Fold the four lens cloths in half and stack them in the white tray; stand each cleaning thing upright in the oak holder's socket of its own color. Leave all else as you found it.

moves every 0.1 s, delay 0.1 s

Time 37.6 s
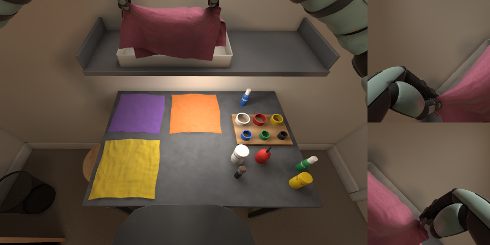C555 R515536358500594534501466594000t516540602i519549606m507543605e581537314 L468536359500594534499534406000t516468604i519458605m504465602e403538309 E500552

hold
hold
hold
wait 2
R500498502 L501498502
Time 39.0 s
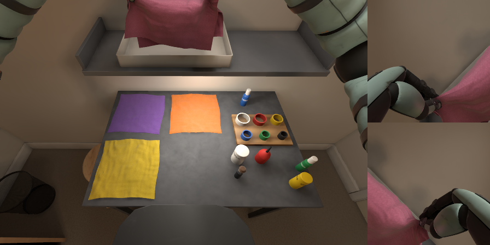C555 R516537375500594534501466594000t516540602i519549606m507543605e576541316 L469537376500594534499534406000t516468604i519458606m504465602e409542312 E500552

R500506517 L501507516
R501511513 L500512513
R501516509 L500516509
R500518507 L500517507
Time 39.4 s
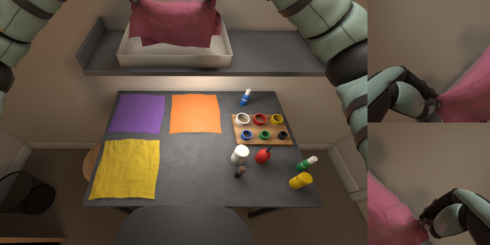C555 R516544381501594534501466594000t516540602i519549606m507543605e575545316 L469544382500594534499534406000t516468604i519458606m504465602e411546313 E500552

R500518506 L500518506
R500517507 L501517507
R500517509 L501516509
R501516511 L500516511
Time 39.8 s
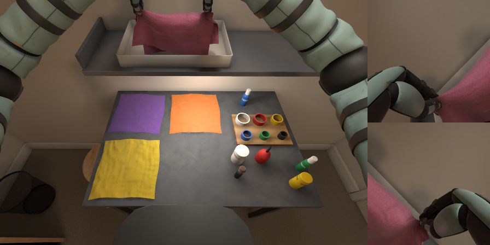C555 R516552385501594534501466594000t516540602i519549606m507543605e575550316 L469552386500594534499534406000t516468604i519458606m504465602e411551313 E500552

R501514512 L500515513
R500514514 L501513514
R500513514 L501513514500500500500
R500512514499500500500 L500513514499500500500
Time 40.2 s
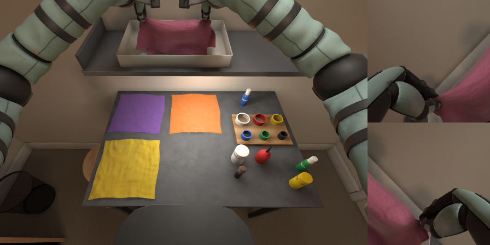C555 R516559392501594534501466594000t516540602i519549606m507543605e573552316 L469559393500594533499533406000t516468604i519458606m504465602e414554313 E500552

R501512514 L500513514
R501513514 L500513514499500500500
R500513514499500501500 L501513513
R500513514 L501512514499500500500
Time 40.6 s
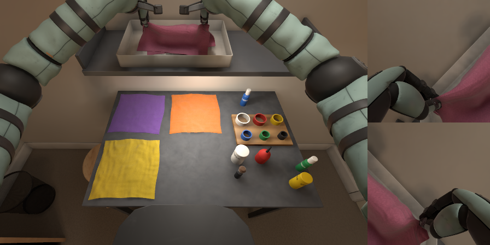C555 R516566399500595531502469595000t516540602i519549606m507543605e570554316 L469566400500595532499532405000t516468604i519458606m504465602e417556314 E500552

R501512514499500500500 L500512514
R501512514 L500512514
R500512514499500500500 L500513514499500500500
R500512514 L500512514
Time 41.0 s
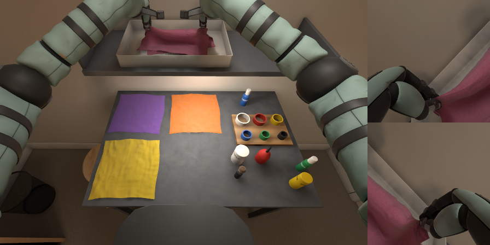C555 R516571405500595530501470595000t516540602i519549606m507543605e566554317 L469571406500595530499530405000t516468604i519458606m504465602e422557316 E500552

R501512515 L500511515
R501512515 L501511515
R501511514 L501511515
R500509513 L500509513
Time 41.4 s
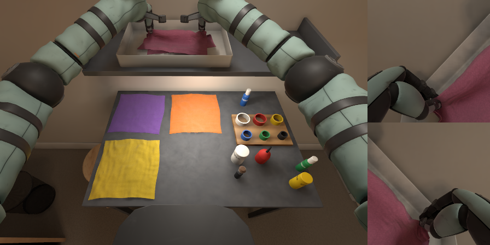C555 R516577413500596529501471596000t516540602i519549606m507543605e559554317 L469577413500596529499529404000t516468604i519458606m504465602e428556317 E500552

R500507510 L500507510
R500504507 L500505507
R500502504 L500502504
R501501500 L500501501
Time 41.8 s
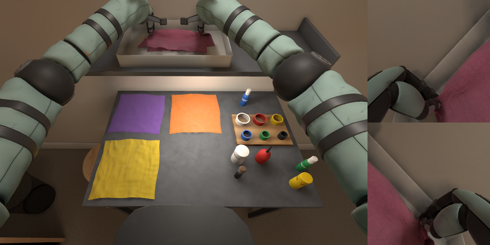C555 R516580417500596530502470596000t516540602i519549606m507543605e553552318 L469580418500595530499530405000t516468604i519458606m504465602e433555318 E500552

L500500499
hold
hold
Rt501518490i498480491m498492495 Lt500476488i496520489m500502498
Rt499504497i498492495m498500498 Lt499490496i498505498m500492502
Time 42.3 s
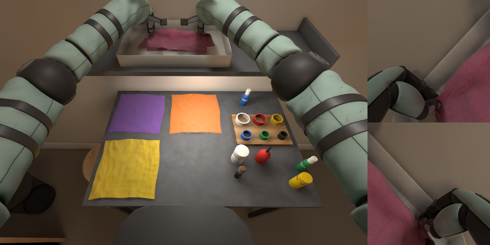C555 R516580417500595530502470595000t515540602i517549606m506543605e553552318 L469580418500595530499530405000t516468603i519458606m504465602e433555318 E500552

Rt498486502i500505499m498511501 Lt497506500i500490499m500484502
Rt498480503i501509499m499514501 Lt497512501i499488499m500482503
Rt497476504i500509500m498515501 Lt497515502i499486499m500484502
Rt498487502i500506500m499509500 Lt499510501i499489500m500488501
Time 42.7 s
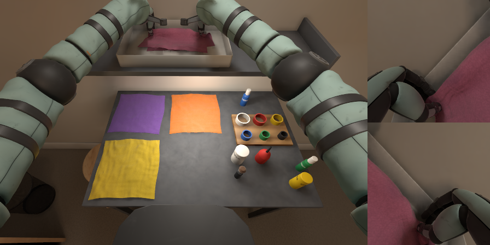C555 R516581417500595530502470595020t513524604i518557605m504555605e554552317 L469581418500595530499530405017t513477604i518446605m503448605e433555317 E500552

Rt500495500i500502500m499504500 Lt500504500i500495500m500493500
Rm500501500 Lm500497501
hold
Rt500500501m500499500
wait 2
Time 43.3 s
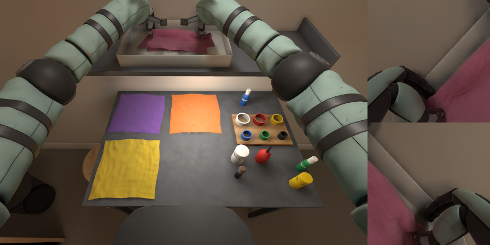C555 R516580417500595530502470595027t513520605i518559605m503559605e554552317 L469580418500595530499530405027t513480604i518441605m503441606e433555318 E500552

Rt500501500
Rt500500499
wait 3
L501498497
hold
hold
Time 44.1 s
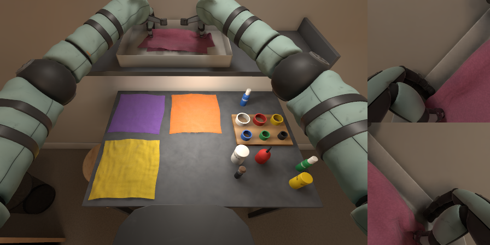C555 R516580417500595530501470595026t513520604i518559605m503558605e554552317 L469580418500595530499530405027t513480604i518441605m503441606e433555317 E500552

hold
R501495498 L500495498
R501490498 L500490497
R500484497 L499484497t500499500
R500480496500499500500 L499481497500500499500
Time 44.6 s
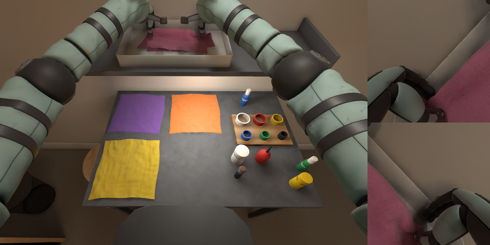C555 R516577417500595530502470595026t513520604i518559605m503558605e553551317 L469577418500595530499530405027t513480604i518441605m503441606e433554318 E500552

R500479495 L500480496499500499500
R501480494499500500500 L500480494
R501482490498500500500 L500481490498500500500
R500484486497500500500 L500484487497500500500
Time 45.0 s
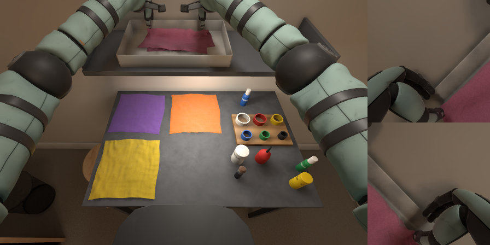C555 R516569415500596528501472596026t513520604i518559605m503558605e555548318 L469569416501596528499528404026t513480604i518441605m503441606e432551318 E500552

R501486484497500500500 L500486484497500500500
R501487482497500500500 L499487482497500500500
R502489481497500500500 L498489482497500501500
R503491481497500500500 L498490482497500500500
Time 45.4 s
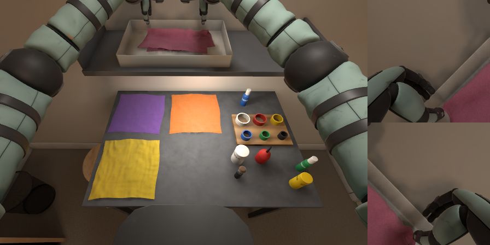C555 R516564409500597524501476597026t513520604i518559605m503558605e560548318 L469564410501597524499524403026t513480604i518441605m503441606e427550317 E500552

R505492481e513501500 L496491481498500500500
R505493482498500500500e513500499 L495493481498500500500e486499497
R505495483 L495495483498500500500
R505496485498500500500 L495496486498500500500
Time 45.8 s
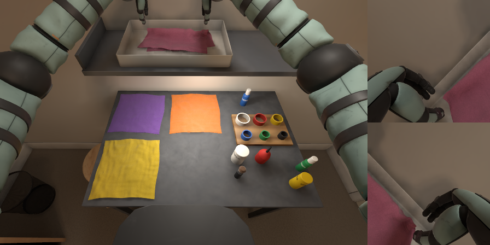C555 R518562402500598522501478598026t513520604i518559605m503558605e567549317 L467561402501598521499521402026t513480604i518441605m503441606e421550316 E500552

R504497489 L497498489
R503498493 L498498493499500500500
L499498496
R501499498
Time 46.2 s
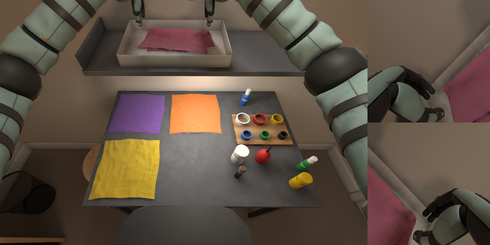C555 R519561398500598520501480598026t513520604i518559605m503558605e569550317 L465561398501598520499520402026t513480604i518441605m503441606e418551315 E500552

hold
hold
Lt503499501i500496501
Lt524487498i501483501m500490502
Lt540471487i503460493m500465501
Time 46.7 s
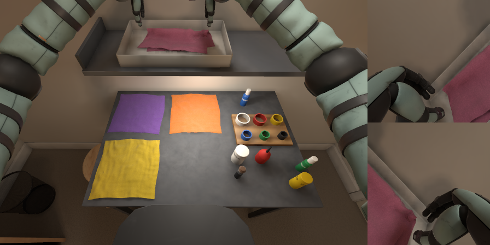C555 R519561398500598520501480598026t513520604i518559605m503558605e569550317 L465561398501598520499520402028t519477605i518436606m503439606e418551315 E500552

Lt539456473i504452483m500449493
Lt518449464i503461480m500444479
Lt495457467i502478485
Lt487474481i501492493
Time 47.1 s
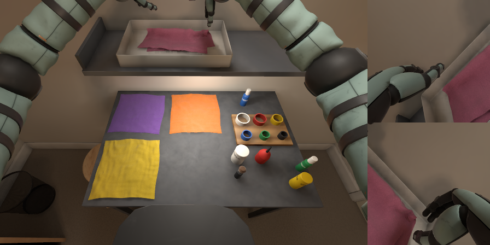C555 R519561398500598520501480598026t513520604i518559605m503558605e569550317 L465561398501598520499520402029t558424570i522386588m503377592e418551315 E500552

Lt493491493i499501501m500496496
L500499498t497504504i494519514m500518512
Lt495517510i492546522m500558516
Lt486529510i494566515m501583489
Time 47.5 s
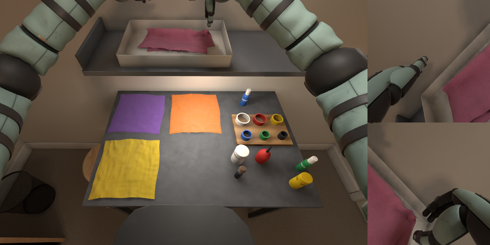C555 R519561398500598520501480598026t513520604i518559605m503558605e569550317 L465561398501598520499520402000t546424571i515413605m503412605e418551315 E500552

Lt476537502i498557505m502568465
Lt476533496i500533497m502534462
Lt484521495i501513497m501508480
Lt490512498m500502493
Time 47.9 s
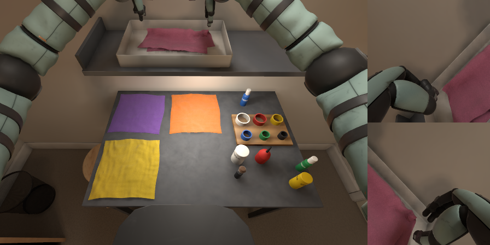C555 R519561398500598520501480598026t513520604i518559605m503558605e569550317 L465561398501598520499520402000t524458571i514458605m505463567e418551315 E500552

Lt495504498m500500495
Rt503502501i500503501m500501500 Lt497501498
Rt523512499i501517500m500510502 Lm500500498
Rt539529488i503540493m500535502 Lt499500498
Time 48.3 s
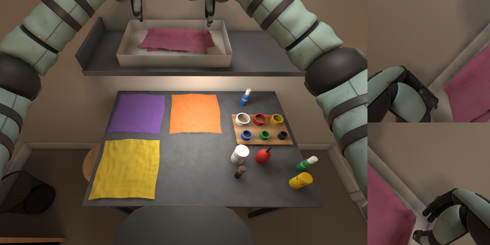C555 R519561398500598520501480598029t526525605i518569606m503564607e569550317 L465561398501598520499520402000t519463570i515461604m505463562e418551315 E500552

Rt540544474i504549483m500551494
Rt519551464i503540480m500556479
Rt496544466i502523483 Lt499499499
Rt488527479i501511490
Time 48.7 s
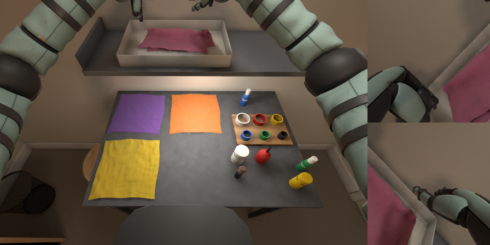C555 R519561398500598520501480598027t556581566i522616586m503624590e569550317 L465561398501598520499520402000t518463568i515461604m505464563e418551315 E500552

Rt492510493i499502498m500504496
Rt496496505i494482514m500484512 Lt500500499
Rt495482511i491454524m500443516
Rt486471511i494432518m501417490
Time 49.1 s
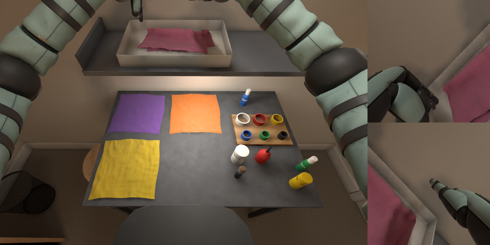C555 R519561398500598520501480598010t548580569i516600598m503605602e569550317 L465561398501598520499520402000t518463568i515461604m505464563e418551315 E500552

Rt476463502i498441507m502431465
Rt475469496i501467499m501466462
Rt482478494i501485497
Rt492489498i500495499m501498494
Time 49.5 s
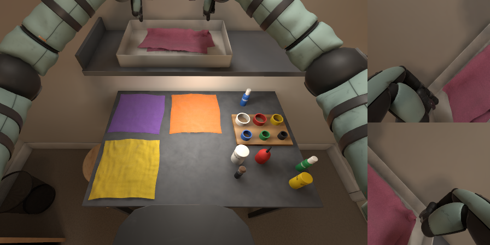C555 R519561398500598520501480598000t523542572i514544606m505537567e569550317 L465561398501598520499520402000t518463568i515461604m505464563e418551315 E500552

Rt496497497i500496499m501500495
R500501497t499499499 L500501499
R500505495t499499499 L498505499501500500500
R500511491501500500500t499499499 L497511498502500500500
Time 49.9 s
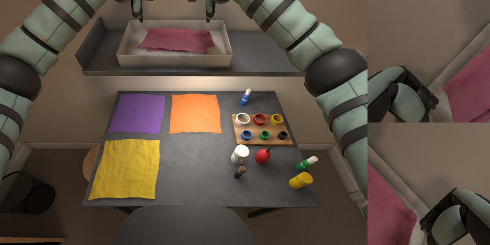C555 R519563397500598520501480598000t519538569i514541605m506537562e570551317 L465563398501598521499521402000t518463568i515461604m505464563e418552315 E500552

R499517488502500500500 L495517499502500500500
R499521487503500500500t499500499 L493522499502500500500
R498522486503501500500t499500499 L493522499503500500500
R498521487502501500500 L494521499503500500500
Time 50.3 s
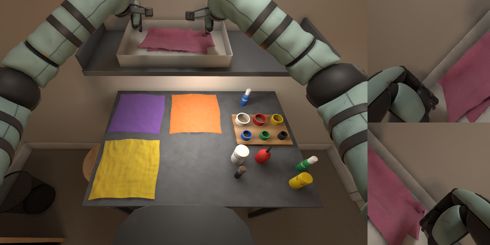C555 R518573391500597525501475597000t518537568i514541605m506537562e574559315 L462573399501597524499524403000t518463567i515461604m505464563e414559313 E500552

R499518489501500500500 L495518499502500500500
R500514490501500500500 L496514499502500500500
R500509493501500500500 L498509499
R500505496 L499504499
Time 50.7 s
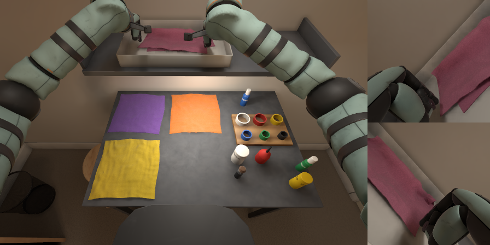C555 R518579389501597526502474597000t518537568i514541605m506537562e577564313 L460579399501596526499526404000t518463568i515461604m505464563e412563311 E500552

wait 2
R500498498
hold
R501499499 L500499498
R501500499 L500500498
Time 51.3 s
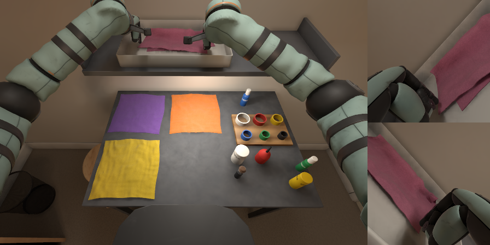C555 R518580388501597526501474597000t518537568i514541605m506537562e577565313 L460580399501596526499526404000t518463567i515461604m505464563e412563311 E500552

R500502500 L500501499
R500503500 L500501499
R501502500 L501502499
R500501500 L501502498
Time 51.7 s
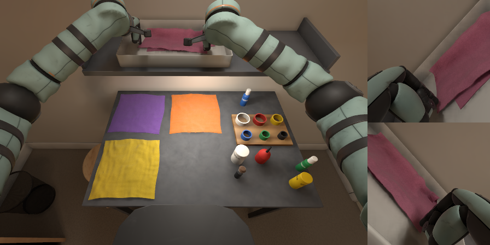C555 R518581389501597526501474597000t518537568i514541605m506537562e577565313 L460581399501596526499526404000t518463567i515461604m505464563e412564311 E500552

R500500500 L500502498
L500502498
R500499499 L500501499
R500500499 L500500499
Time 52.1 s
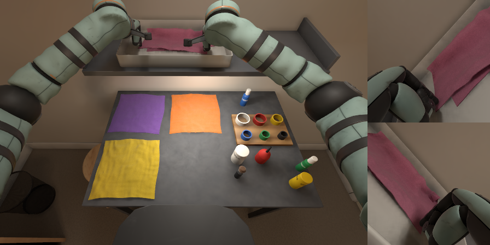C555 R518582389501597526501474597000t518537568i514541605m506537562e576565313 L460583399501596526499526404000t518463568i515461604m505464563e411565310 E500552

R501500499 L500500498
R501500499
L500500499
hold
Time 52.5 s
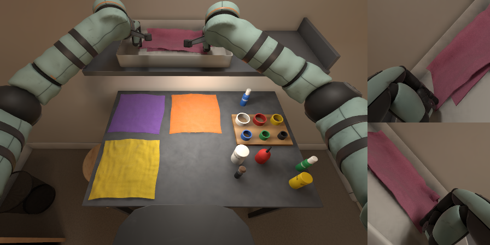C555 R518582390500597526501474597000t518537568i514541605m506537562e576566313 L460583399501596526499526404000t518463568i515461604m505464563e411565310 E500552

L500501498i499498501
hold
R500499499 L500500499i499498501
R500500499
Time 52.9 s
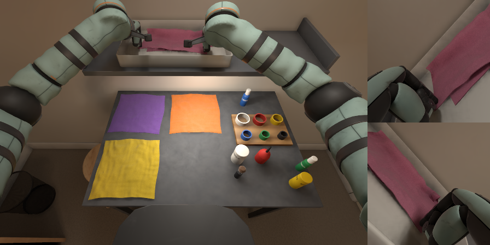C555 R518582390500597526501474597000t518537568i514541605m506537562e576566313 L460583399501596527499527404000t518463567i514460605m505464563e411565311 E500552

hold
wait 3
R500499499
R501500499 Li499498501
hold
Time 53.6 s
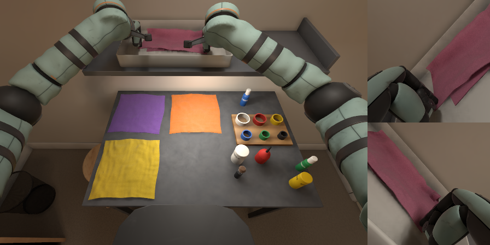C555 R518583390500597526501474597000t518537568i514541605m506537562e576566313 L460583399501596526499526404000t518463567i514460605m505464563e411565311 E500552

R500500499
hold
R501500499i500499500
R501500500 L501501499
R502500502 L502501498
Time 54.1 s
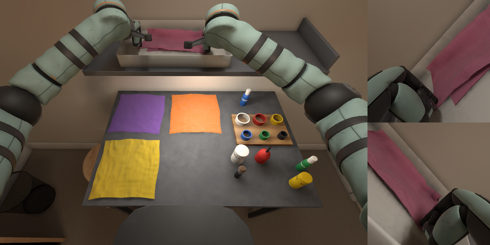C555 R519583390500597526501474597000t518537568i514540605m506537562e577566313 L460583399501596527499527404000t518463567i514459605m505464563e412565311 E500552

R503501504 L503500498
R504501504 L504500498
R504500504 L505501497
R505500505i500502501 L505501497i500501500
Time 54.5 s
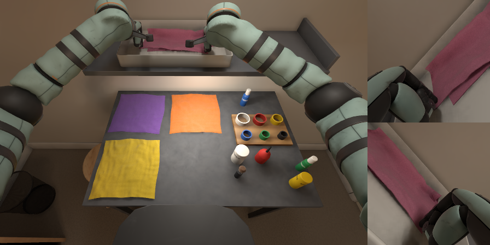C555 R520583392500597526501474597000t518537568i515538604m506537562e577566313 L461583398501596527499527404000t518463567i514458605m505464563e412566311 E500552

R505501505 L505500497
R504501505i500502501 L505500497i500503499
R504500505i499503501 L505500498
R504500504 L504500498
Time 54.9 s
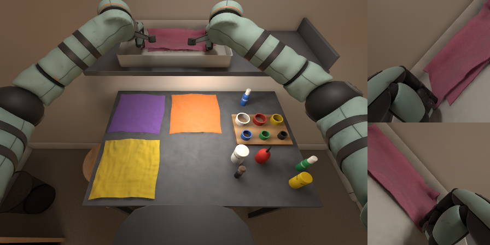C555 R521583394501597526501474597000t518537568i515539604m506537562e577565313 L463583398501596526499526404000t518463567i514460605m505464563e413566311 E500552

R504500504 L504500497i500501500
R504501504 L504500497
R504500503 L504500498
R503500502 L503500498
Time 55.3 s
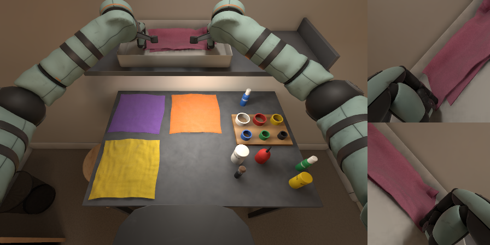C555 R523583396501597526501474597000t518537568i514540605m506537562e577565313 L465583397501596527499527404000t518463567i514460605m505464563e413566311 E500552

hold
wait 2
R501498500
R501495500
R502492502
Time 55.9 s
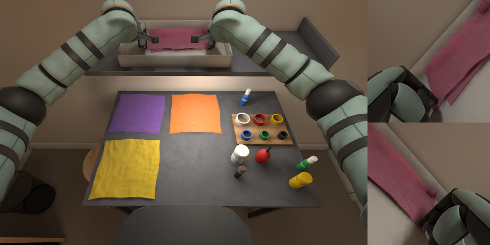C555 R523582396501597526501474597000t518537568i514541605m506537562e577564313 L465583396501596526499526404000t518463567i515460604m505464563e413566311 E500552

R503490504
R505492507i500499500 Li500499500
R506495510
R506497511
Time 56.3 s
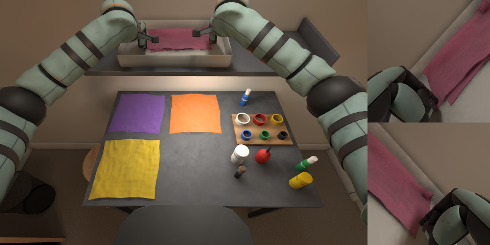C555 R525580399500597526501474597000t518537568i514541605m506537562e576562314 L465583396501596526499526404000t518463567i514460604m505464563e413566311 E500552

R505497510
R506498510
R506499510
R504500508 Li500501500
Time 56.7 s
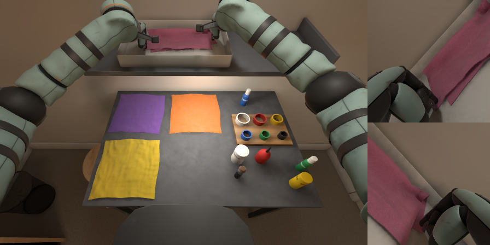C555 R528580405501597526501474597000t518537568i514541605m506537562e574560315 L465583396501596526499526404000t518463567i515460604m505464563e413566311 E500552

R503502505
R503503502
R502503500
hold
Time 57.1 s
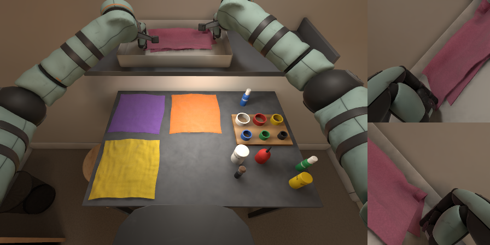C555 R529581407500597526501474597000t518537568i514541605m506537562e573560315 L465583396501596526499526404000t518463567i515460604m505464563e413566311 E500552

R500499499
hold
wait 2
R501501497
R502503495 Li500499500
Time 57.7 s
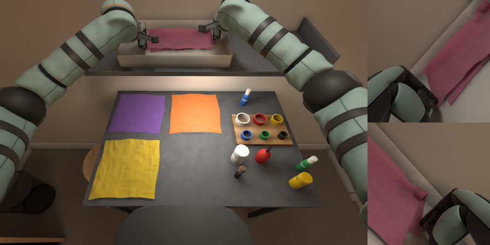C555 R529582406500597526501474597000t518537568i514541605m506537562e574561315 L465583396501596526499526404000t518463567i515460604m505464563e413566311 E500552

R502502496
hold
Li500501499
Li500502499
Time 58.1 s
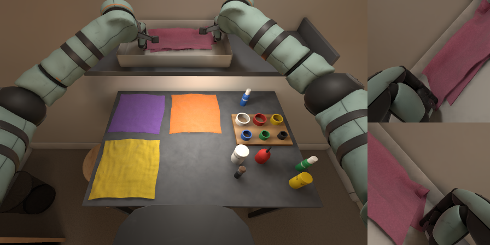C555 R529583406501597526501474597000t518537568i514541605m506537562e574561314 L465583396501596526499526404000t518463567i515460604m505464563e413566311 E500552

Li500503499
Li501504499
R500499497 Li501505498
R500500495 Li501506498
R500499494
R499499493
